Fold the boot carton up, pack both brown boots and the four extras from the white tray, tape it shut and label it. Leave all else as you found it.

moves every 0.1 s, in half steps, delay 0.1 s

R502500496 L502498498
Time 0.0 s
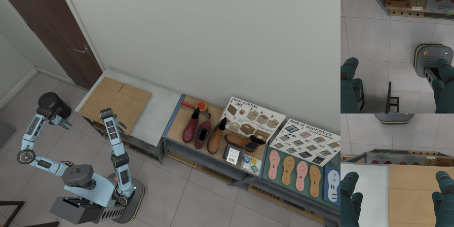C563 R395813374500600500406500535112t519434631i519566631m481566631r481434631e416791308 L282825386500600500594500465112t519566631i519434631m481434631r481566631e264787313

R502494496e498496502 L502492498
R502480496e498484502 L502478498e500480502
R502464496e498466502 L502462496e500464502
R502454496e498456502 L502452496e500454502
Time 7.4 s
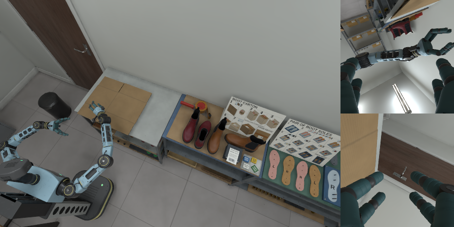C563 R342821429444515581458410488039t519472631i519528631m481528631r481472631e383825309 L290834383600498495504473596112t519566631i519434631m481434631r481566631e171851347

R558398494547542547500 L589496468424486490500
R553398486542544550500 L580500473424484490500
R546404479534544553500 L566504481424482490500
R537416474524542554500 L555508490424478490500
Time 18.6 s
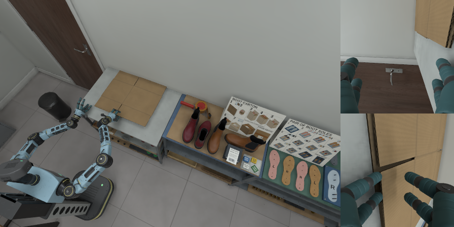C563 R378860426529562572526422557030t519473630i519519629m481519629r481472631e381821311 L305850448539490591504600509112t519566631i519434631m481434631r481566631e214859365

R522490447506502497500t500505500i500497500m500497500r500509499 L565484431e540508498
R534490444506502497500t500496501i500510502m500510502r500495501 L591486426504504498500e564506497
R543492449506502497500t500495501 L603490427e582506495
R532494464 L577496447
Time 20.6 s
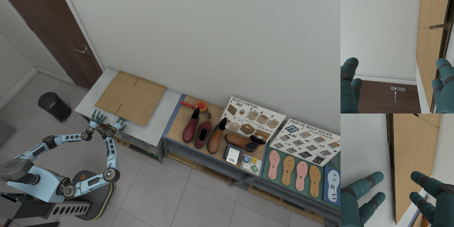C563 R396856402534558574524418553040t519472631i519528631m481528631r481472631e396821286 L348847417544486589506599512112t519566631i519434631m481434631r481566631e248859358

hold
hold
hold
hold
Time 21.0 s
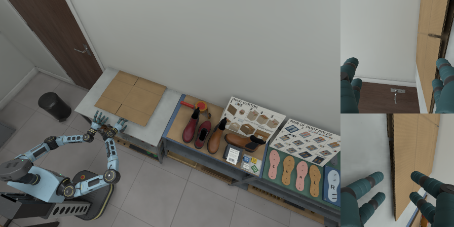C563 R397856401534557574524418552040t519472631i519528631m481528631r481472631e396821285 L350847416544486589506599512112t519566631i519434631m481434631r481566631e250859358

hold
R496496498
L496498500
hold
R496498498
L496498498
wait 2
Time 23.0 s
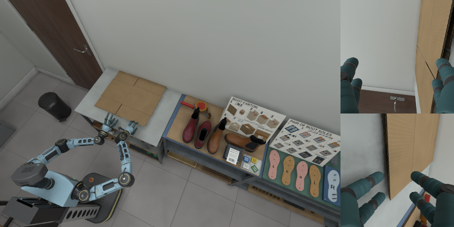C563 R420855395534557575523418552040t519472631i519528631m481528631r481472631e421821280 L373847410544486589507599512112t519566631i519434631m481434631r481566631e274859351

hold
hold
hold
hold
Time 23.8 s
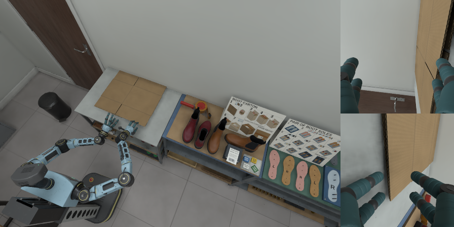C563 R421856397534557575523418552040t519472631i519528631m481528631r481472631e420821281 L374848411544486589506599512112t519566631i519434631m481434631r481566631e274859351

R493508527 L498516534
R492508523 L500514536
R494506515 L501510532
R497502508 L503506524
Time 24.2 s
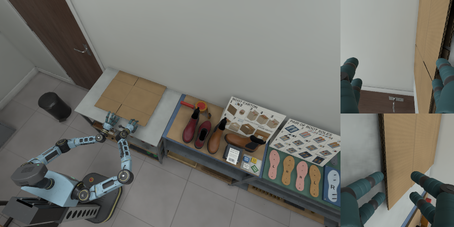C563 R420858401533558575523418553040t519472631i519528631m481528631r481472631e419822285 L374851418543486589506599512112t519566631i519434631m481434631r481566631e276858351

L504498518
L501490512500498500500
L501482508
L501474506
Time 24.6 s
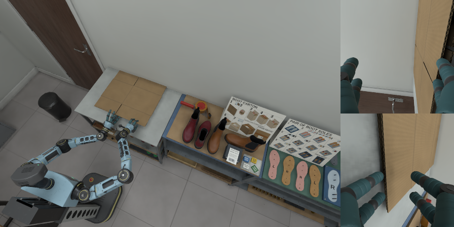C563 R420858401533557575523418553040t519472631i519528631m481528631r481472631e419822286 L375850420542487590506599512112t519567631i519434631m481434631r481568630e278857350

L501472506r500498501
L501470506r500497501
L499476506t500498501r500496502
L499480506t500497501r500495502
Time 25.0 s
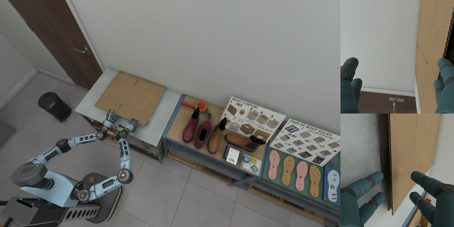C563 R420858401533557575523418553040t519472631i519528631m481528631r481472631e419822286 L375846420542488590505599511112t519568630i519434631m481434631r481569630e278855351

hold
Lt500496501r500494502
Lr500494503
Lt500497502r500494503
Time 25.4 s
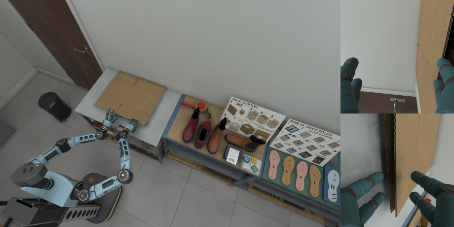C563 R420858401533557575523418553040t519472631i519528631m481528631r481472631e419822286 L375845420542488590505599511112t519566631i519434631m481434631r481568630e278855351

hold
Lr500494502
R500500504 Lt500497501r500494502
R501498508 Lr500494502
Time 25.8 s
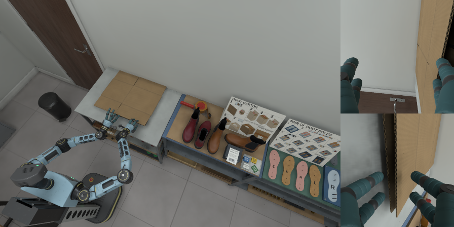C563 R420858402533557575523418553040t519472631i519528631m481528631r481472631e419822286 L375844420542488590505599511112t519566632i519434631m481434631r481567631e278855351

R504498516500498500500 Lr500494502
R506496519
R511498525
R511498527
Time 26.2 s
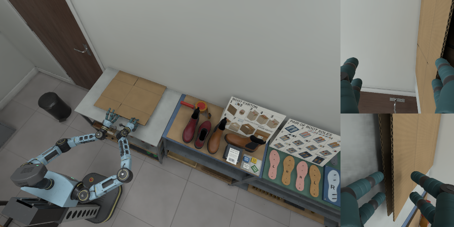C563 R422858405532557575523418553040t519472631i519528631m481528631r481472631e418822288 L375844420542488590505599510112t518565632i519434631m481434631r481566631e278855351

R511498527 Lt500499500
R509500523
R508498519
R508502519
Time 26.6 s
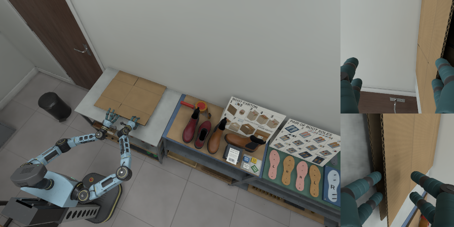C563 R423857408532558575523419554045t519467631i519528631m481528631r481466631e416822291 L375844420542488590506599511112t519565631i519434631m481434631r481566631e278855351

Rt500506500r500507500 Lt500499500
R506502515t500509500r500510500 Lt501500500r500496502
Rt500511499r500512499
Rt500513499r500514499
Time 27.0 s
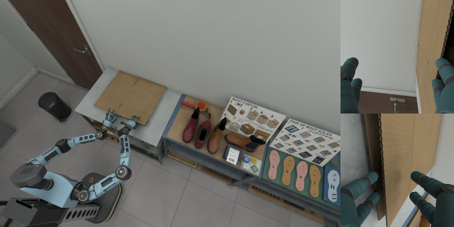C563 R423858408532559574523420555047t519464632i519528631m481528631r481464631e415822292 L375844420542487590506599511112t519566631i519434631m481434631r481566631e279854351

Rt500514499r500516499 Lt500500501
Rt500515499r500517499
R503500512t500516498r500518498
R503502510t500516498r500519498 L501500508t499499500
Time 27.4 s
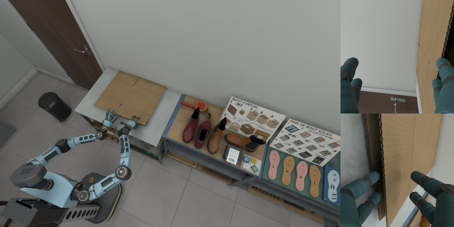C563 R423857408532560574524420555044t519467632i519528631m481528631r481467632e415822292 L375844420542487590506599511112t519567632i519434631m481434631r481567631e279854351

R500502504t500516497 L501498510r500494501
R498502498t500515497r500517497 L501498512
R497502492r500515497 L502498514
R495502489t500504499 L502498514t500499500
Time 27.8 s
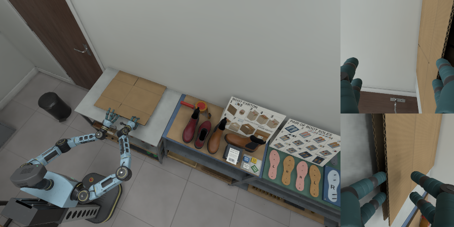C563 R422858406532559574523419554031t519481630i519528631m481528631r481476631e416822291 L376844420542488590505599511112t518566631i519434631m481434631r481565631e279854351

R493498489t500499500r500510498e508498483 L502496514
R493498491t500497501r500505499e505494489 L502496514
R495498492t500494501r500499500 L499496512
Rt500493501r500496501 Lr500495503
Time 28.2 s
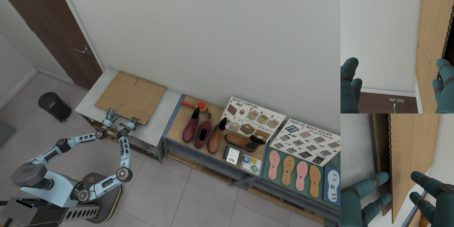C563 R421857405532557575523418553033t519478630i519528631m481528631r481483629e417822288 L376844421542489590505599510112t518566631i519434631m481434631r481566630e279854351

Rt500494501r500491502
Rr500491502
Rr500492501 Lr500493503
Rt500499500
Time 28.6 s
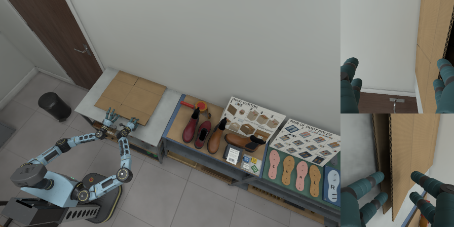C563 R421857404532557575523418553039t519473631i519528631m481528631r481474631e418822288 L376844421542490590504599509112t518567630i519434631m481434631r481568630e279854351

Lt501498501r500492503
R500502502r500499500 Lr500492504
R500504504 Lt501497502
Lr500491504
hold
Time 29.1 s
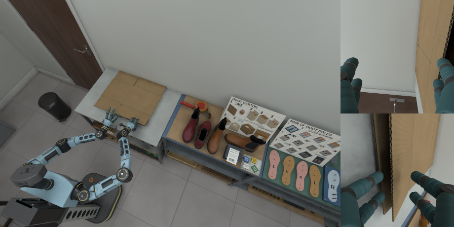C563 R422858404532557575523418553040t519472631i519528631m481528631r481472631e417822288 L376844421542490590504599509112t519567631i519434631m481434631r481568631e279854351

Lt500497501
Lr500490503
Lt500497501
R500500502 Lt500497501
R501500506
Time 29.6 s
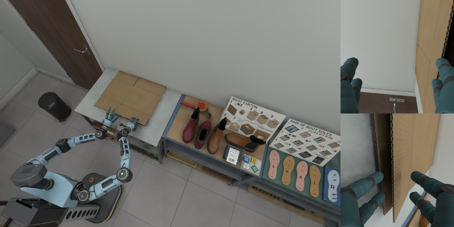C563 R422858404532557575523418553040t519472631i519528631m481528631r481472631e417822288 L376844421542490590504599509112t519566631i519434631m481434631r481566631e279854351

R503500514
R506500521
R511500527 Lt500499500
R514502533
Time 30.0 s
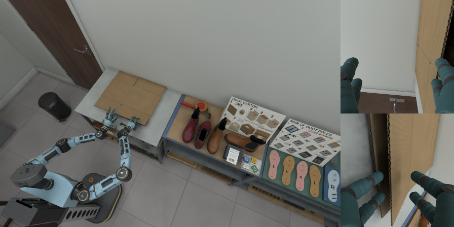C563 R423858407532557575523418553040t519472631i519528631m481528631r481472631e416822291 L376844421542490590504599509112t519565631i519434631m481434631r481565631e279854351

R514502535 Lr500493502
R512504533
R509504527
R508502519 Lt500500501r500494502
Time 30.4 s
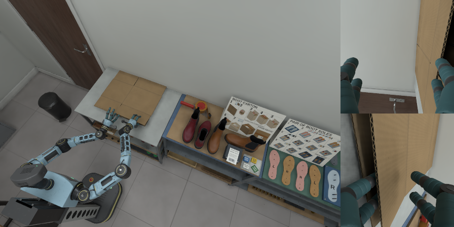C563 R425858413532558575523418553040t519472631i519528631m481528631r481472631e413823296 L376844421542490590504599509112t519565631i519434631m481434631r481565631e279854351

R505502513
hold
Lt500499500
hold
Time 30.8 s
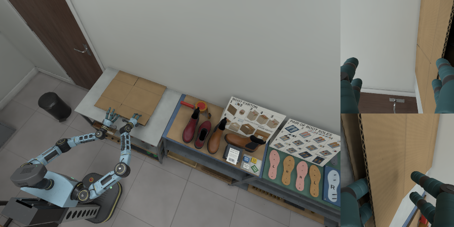C563 R426858414532557575523418553040t519472631i519528631m481528631r481472631e412823297 L376844421543490590505599509112t518566631i519434631m481434631r481566631e279854351

Lr500494503
hold
Rt500505500i500495500m500495500r500505500 L499500508
L496500504
R498502500500502500500t500505500i500495500m500495500r500505500 L494502499508502495500r500492503
R498504500t500499500i500495500m500495500r500500499 L489504489510502495500e483506506
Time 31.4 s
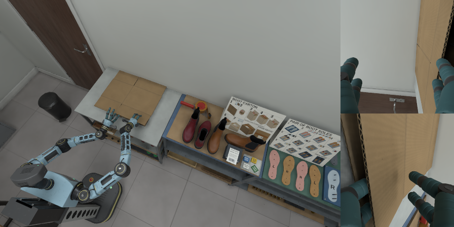C563 R426859415532557575523418553032t519476631i519524631m481524631r481476631e413823297 L376844421542489590505599510112t518566631i519434631m481434631r481566631e279854351

R496504498i500495500m500495500r500499500 L486506481510504495500
R496506496i500495500m500495500 L483508476510504495500
R495504494i500495500m500495500 L485512475510502495500r500497501
R495504492i500495500m500495500 L488514479510502495500t500501500r500504499
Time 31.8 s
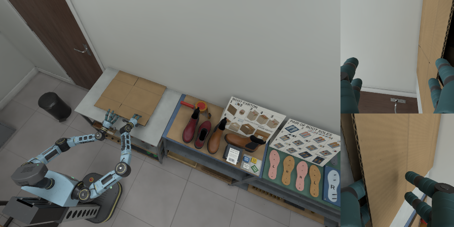C563 R426860415533557575523418552028t519474631i519518631m481518631r481475631e413823297 L374846418544484588507599514112t518565631i519434631m481434631r481560634e275857352

R495506492i500495500m500495500 L493518487510500495500r500506498
R495508492i500495500m500495500 L495520492510500495500
R495508492i500495500m500495500 L498520502510500497500
R495508492i500495500m500495500 L501516512508500497500
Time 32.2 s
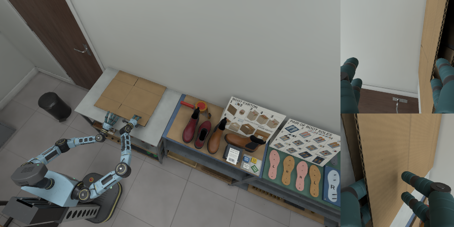C563 R426862414533557575523418552021t519475631i519513631m481513631r481476631e413824296 L373849416543478587510598519112t518566631i519434631m481434631r481565632e274859351

R495508494i500495500m500495500 L504510520r500501499
R495508494i500495500m500495500 L509506525
R495506494i500495500m500495500 L509506525
R495502494t500502500i500496498m500496498r500504499 L506508521
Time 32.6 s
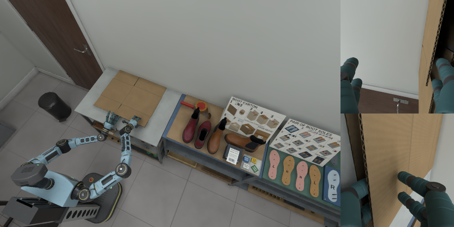C563 R425863413533557575523418552013t519477630i519507631m481507631r481478631e414825295 L375851420543476587511597522112t518566631i519434631m481434631r481566631e278857350

R496490496502500498500t500508498i500488493m500488493r500513496 L503508512
R496472500508500497500t500513496i500481488m500481488r500522492 L501508506
R494446503510500495500t500513495i500481488m500481488r500522491e500482498
R493422507510500495500i500485491m500486491e496472502 L498502498
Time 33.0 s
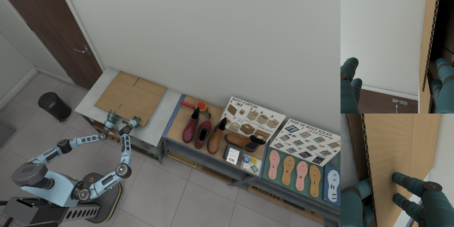C563 R425859413534554577522416550000t519484629i519499627m481499627r481484629e414824294 L376852422543476587511597521112t518565632i519434631m481434631r481565631e280857349

R487404509i500487492
R481394512502500500500m500487492 Lt500501499
R473390515498500500500
R466392516496500502500 L496500498500500500500t500503498r500503499
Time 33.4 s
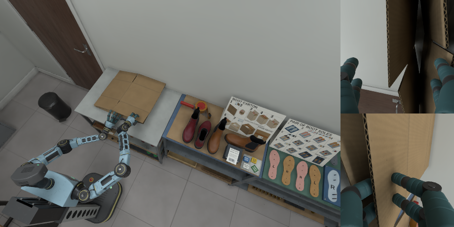C563 R423843415534553578521415548000t519484629i519499627m481499627r481484629e412817296 L376852422543476587511597522112t518563632i519434631m481434631r481563632e280857349

R458396517 Lr500504499
R448400520e460454537 Lt501505498r500505498
R440406523502500498500 Lt501506498
R430410526506500497500 Lr500506498
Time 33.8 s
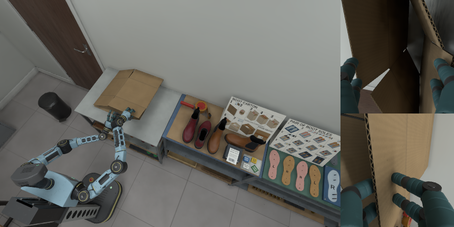C563 R416826418534554577522416549000t519484629i519499627m481499627r481485629e407810301 L376852422543476587511597522112t519563632i519434631m481434631r481564632e280857349

R422420527508500495500 Lt500506498r500506498
R415428529511498495500 Lt500506498r500506498
R409438530511498495500
R405448532513500495500 Lt500505498
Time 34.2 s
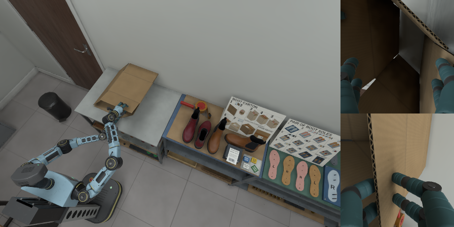C563 R402814424535549580520413545000t519484629i519499627m481499627r481485629e399805307 L376852422543476587511597522112t519566631i519434631m481434631r481566632e280857349

R399458533513500495500e440480537
R397466535513500493500e434484537 Lr500505498
R399474535511498495500e432488538 Lt500505498
R407480532510498495500
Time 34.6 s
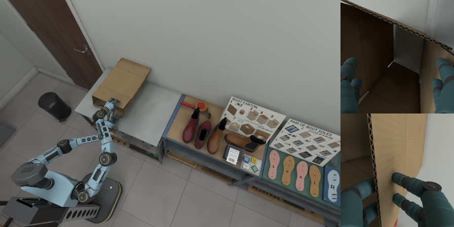C563 R386807430537542583517409538000t519484629i519499627m481499627r481485629e388802313 L376852422543476587511597522112t519566631i519434631m481434631r481566631e280857349

R422486527510500497500
R442490518508500497500 Lt500504498r500504497
R463494510
R480496504
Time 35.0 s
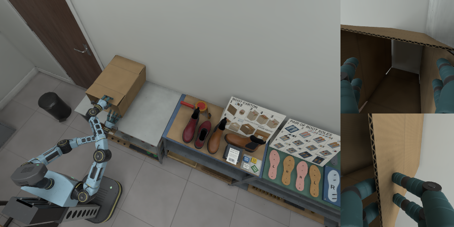C563 R376805434538538585516407534000t519484629i519499627m481499627r481485629e380802317 L376852422543476587511597522112t519567631i519434631m481434631r481566631e280857349

Lt500504498r500504498
hold
Lr500505498
Rt500508497r500519491
R501500494t500513495i500481487m500481487r500525486 Lt500503498
R509504491t500514494i500480486m500480486r500526485
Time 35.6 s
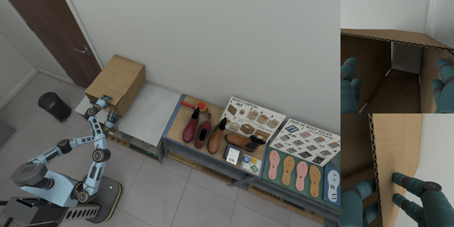C563 R375805435537537585516407534000t519484629i519499627m481499627r481485629e380802317 L376852422543476587511597522112t519567631i519434631m481434631r481566631e280857349

R526510483502498498500m500479485r500527485 Lt500503499
R546518475
R565526465504498498500
R578534459504500498500e580512455 L498502496r500505499
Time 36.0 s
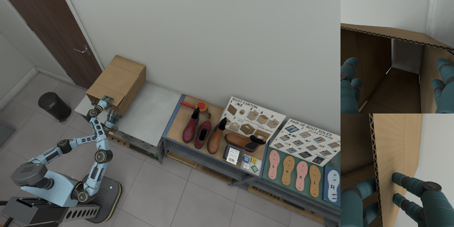C563 R380807432537536586514407533000t519485628i519499627m481499627r481485629e388803314 L376852422543476587511597522112t519567631i519434631m481434631r481566631e280857349

R586542456506500497500e583518447 L495500494t500495500i500505500m500505500r500495500
R588548456506500497500e577522447 L493496491
R582552459506498497500e569528450 L486490483t500495500i500505500m500505500
R573550464 L477480472t500495500i500504500m500504500r500495500
